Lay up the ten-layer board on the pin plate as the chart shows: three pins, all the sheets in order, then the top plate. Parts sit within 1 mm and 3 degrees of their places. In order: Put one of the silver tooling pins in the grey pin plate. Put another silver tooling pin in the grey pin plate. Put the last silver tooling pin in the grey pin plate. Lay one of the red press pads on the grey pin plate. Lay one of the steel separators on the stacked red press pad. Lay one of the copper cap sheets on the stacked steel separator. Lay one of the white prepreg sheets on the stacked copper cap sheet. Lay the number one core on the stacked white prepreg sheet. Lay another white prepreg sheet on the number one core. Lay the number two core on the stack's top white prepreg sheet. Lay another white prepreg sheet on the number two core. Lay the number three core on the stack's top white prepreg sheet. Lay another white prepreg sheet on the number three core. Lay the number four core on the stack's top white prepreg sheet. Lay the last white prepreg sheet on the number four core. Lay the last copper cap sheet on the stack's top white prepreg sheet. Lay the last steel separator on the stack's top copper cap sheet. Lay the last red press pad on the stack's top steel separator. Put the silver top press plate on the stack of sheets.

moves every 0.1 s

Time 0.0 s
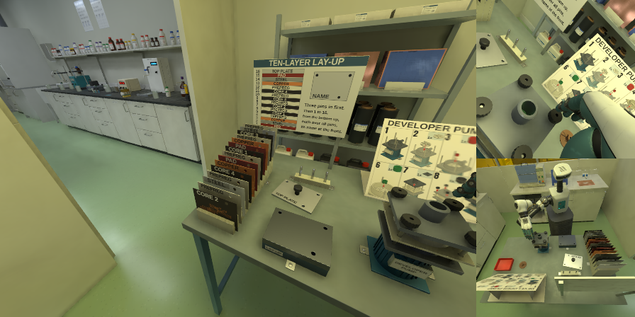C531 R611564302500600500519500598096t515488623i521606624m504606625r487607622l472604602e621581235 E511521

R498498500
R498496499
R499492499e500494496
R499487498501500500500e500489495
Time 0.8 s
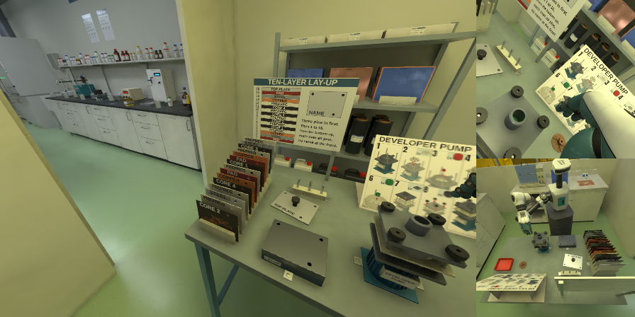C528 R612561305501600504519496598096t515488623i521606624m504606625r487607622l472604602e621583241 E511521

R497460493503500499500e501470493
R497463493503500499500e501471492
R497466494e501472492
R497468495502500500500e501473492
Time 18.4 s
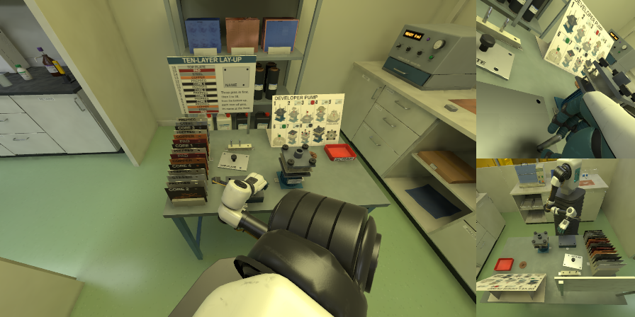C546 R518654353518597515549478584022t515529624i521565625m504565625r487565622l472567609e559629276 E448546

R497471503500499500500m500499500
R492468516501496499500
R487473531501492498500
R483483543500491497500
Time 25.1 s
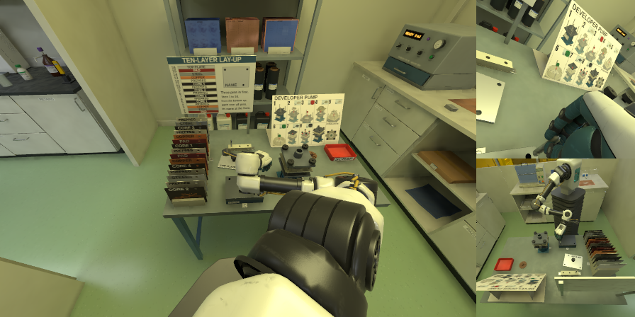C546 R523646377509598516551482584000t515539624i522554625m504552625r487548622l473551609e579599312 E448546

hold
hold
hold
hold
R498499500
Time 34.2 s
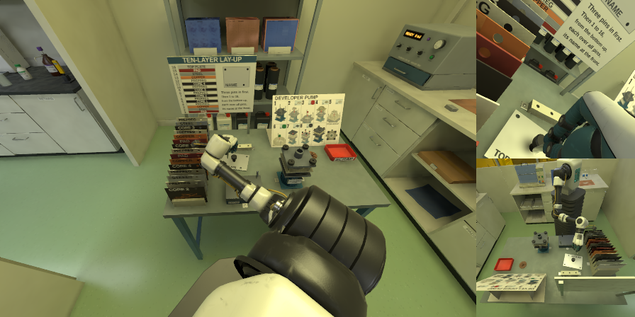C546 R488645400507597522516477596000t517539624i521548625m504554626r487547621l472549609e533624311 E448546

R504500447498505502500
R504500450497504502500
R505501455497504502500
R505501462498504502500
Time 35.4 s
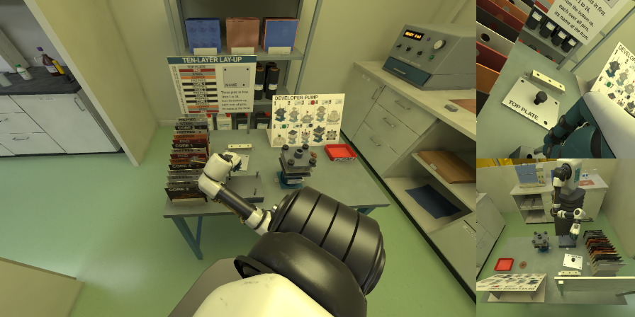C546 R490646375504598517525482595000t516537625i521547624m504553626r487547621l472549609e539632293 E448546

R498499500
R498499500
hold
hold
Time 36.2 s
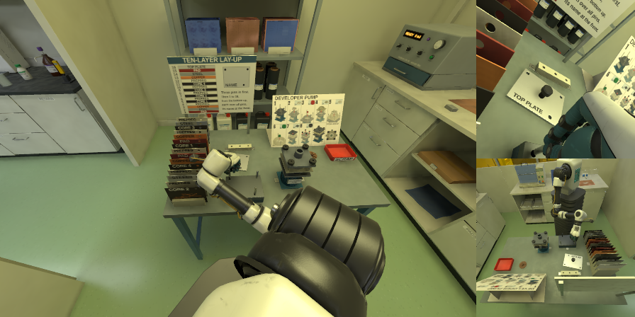C546 R490649376506599508525491597000t516537625i521547624m504553626r487547621l472549609e537631296 E448546

R499508499
R500509498
R500510498
R499509499
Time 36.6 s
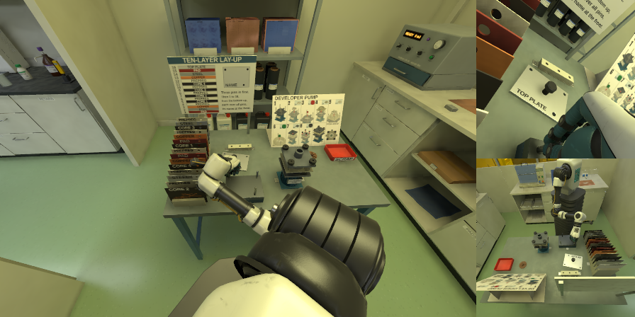C546 R490654376506599508525491597000t516537625i521547624m504553626r487547621l472549609e537631295 E448546

hold
R499500499t499509497
R500499499
hold
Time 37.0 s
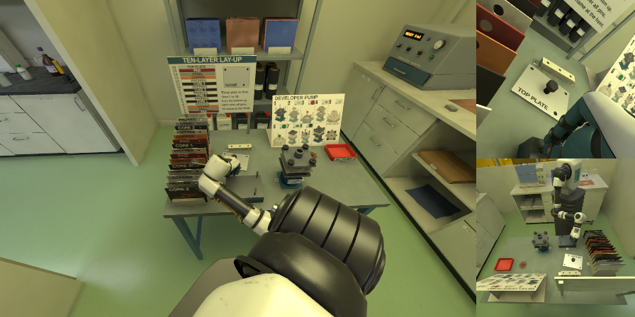C546 R490655376506599508525491596000t516537625i521547624m504553626r487547621l472549609e537632294 E448546

Rt499507498i500501500m501495498
Rt500502499i500499500m500498499
Rt500499500i500501501m500501500r500501500l500501500
Rt500497500i500503501m500503500r500504500l500504500
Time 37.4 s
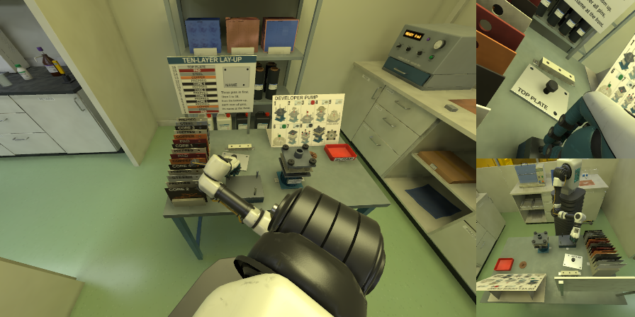C546 R490655376506599508525491596001t516536625i521548625m503555627r487547621l472549609e537632294 E448546

Rt500495500i500505501m500505500r500506500l500505500
Rt500491500i501517502m500512499r500514501l499515500
Rt500495500i500517501m500509499r500511500l500512500
Ri500514500r500509500l502507500
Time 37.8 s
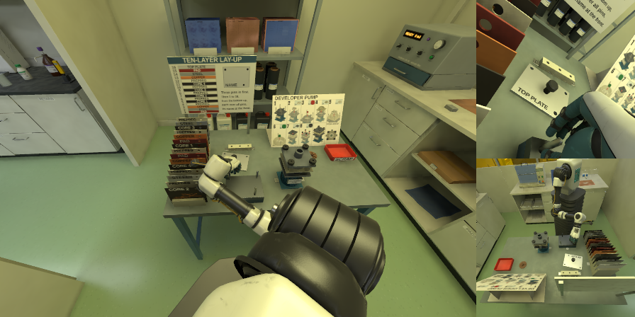C546 R490655376506599508525491596021t515528625i521562626m504565625r487560621l472563609e537632294 E448546

Ri500505499m500501500r500506500l501506500
hold
Rm500499500
hold
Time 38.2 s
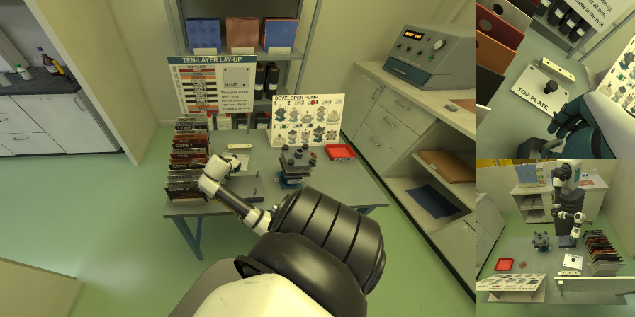C546 R490655376506599508525491596022t516529625i521565626m504565625r487565622l472567610e537632294 E448546

R499496499
R499485499
R498471501
R491460505503498500500
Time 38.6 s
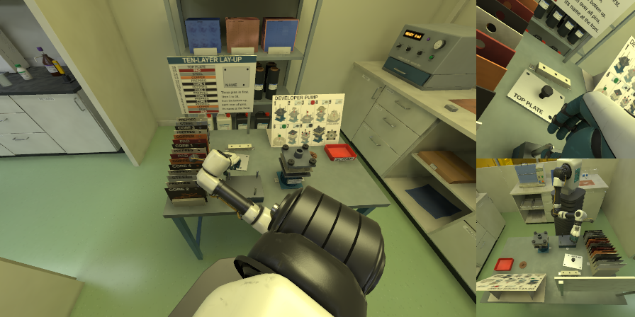C546 R489647376506599509524490597021t516529625i521565626m504565625r487565622l472567610e536631296 E448546

R483456510507495500500
R474461517509494500500
R468466522509494500500
R464471524509494500500
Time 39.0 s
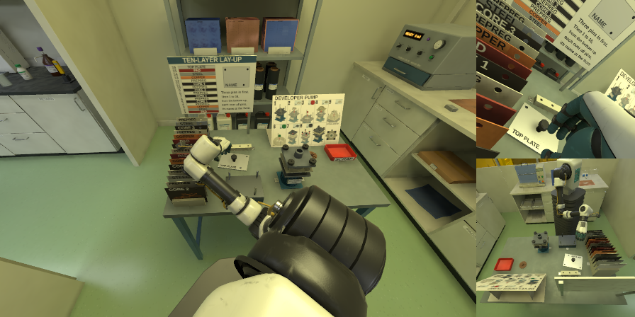C546 R478631385505598522516478596021t516529625i521565626m504565625r487565622l472567610e524630302 E448546

R462474525509494501500
R461476525509494501500
R460476525509493501500
R460478524509493500500
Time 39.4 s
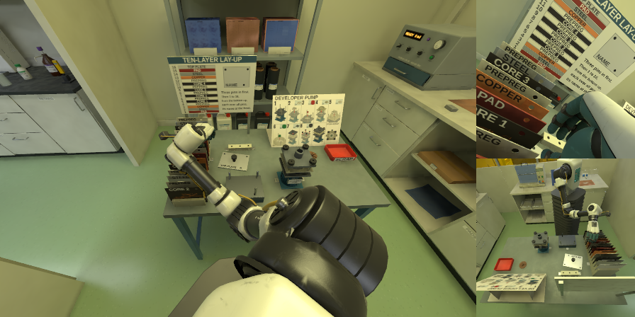C546 R461621397501594534507466594021t516529625i521565626m504565625r487565622l472567610e508625306 E448546

R460481523510493500500
R463487521509493500500
R467495518508494500500
R477508512506495500500
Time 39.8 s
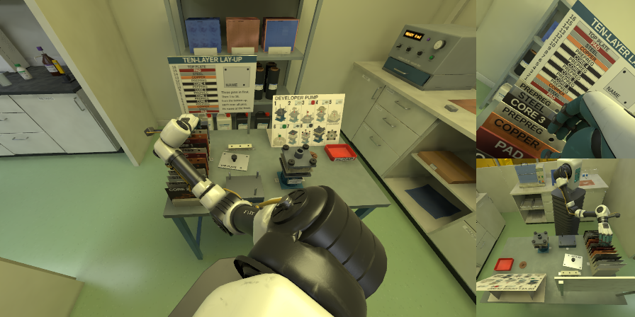C546 R446617406499589545498455589021t516529625i521565626m504565625r487565622l472567610e496620308 E448546

R488518506504496500500
R496514501503498500500
R500505499
hold
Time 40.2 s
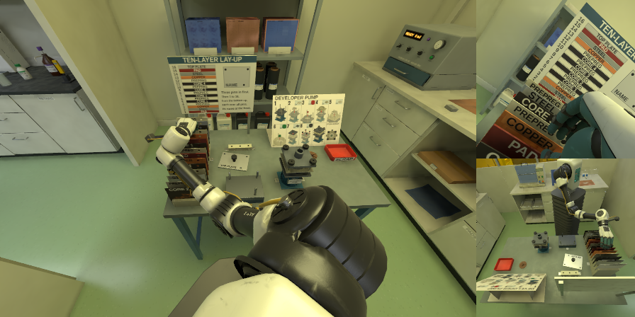C546 R444622408498588547495452588021t516529625i521565626m504565625r487565622l472567610e496621307 E448546

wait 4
R501497499
hold
hold
hold
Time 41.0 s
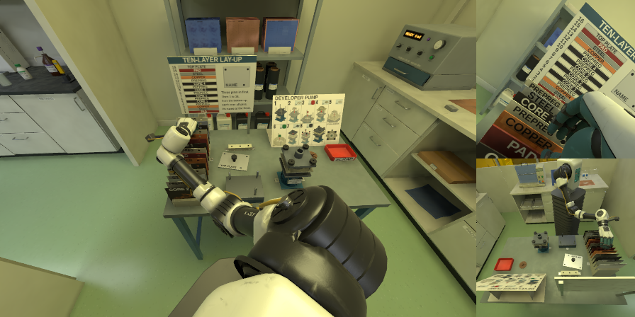C546 R444622408498588548496452588021t516529625i521565626m504565625r487565622l472567610e496621307 E448546

R500503496t499506500i500494500m500495500r500495500l500494500
R500508495
R500510496t500506500i500494500m500495500r500495500l500494500
R500509498t501505498i500497499m500498499r500497500
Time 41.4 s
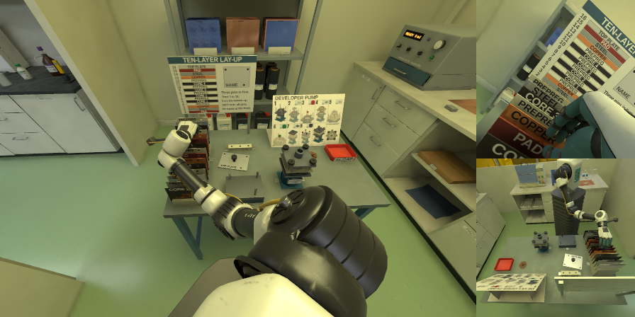C546 R444626407498588548496452588009t515535625i521558626m504559625r487560622l472561610e497622306 E448546

R500508499t500501500i500499500m500499500
R500507499m500499500
R500504498
R501502498
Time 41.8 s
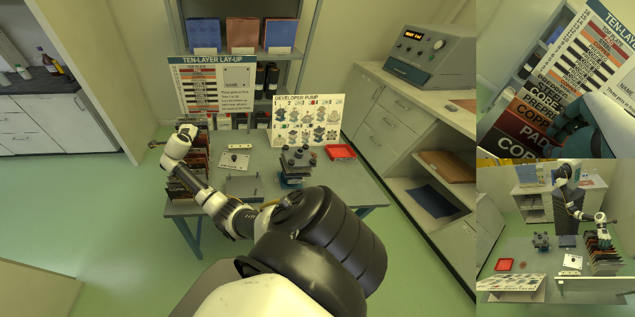C546 R444629407498588548496452588008t515535625i521558626m504558625r487559622l472560610e497622305 E448546

R501501498
hold
R500499499
Rt500499500
R500499499
R500500500501499500500
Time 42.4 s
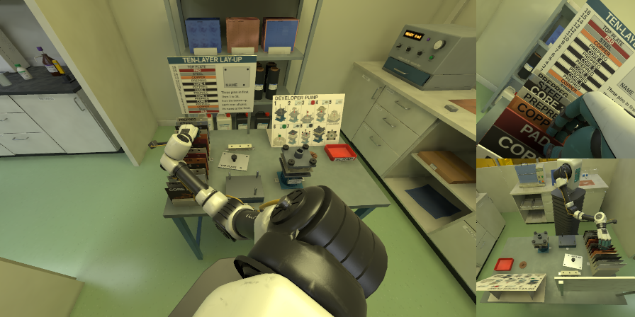C546 R444630407498588547496453588007t515537624i521558626m504558625r487559622l472560610e498622305 E448546

R500501501t500498500
R500501500
Rt500497500
Rt500496501
hold
R500501499t500501501i500494500m500495500r500495500l500494500
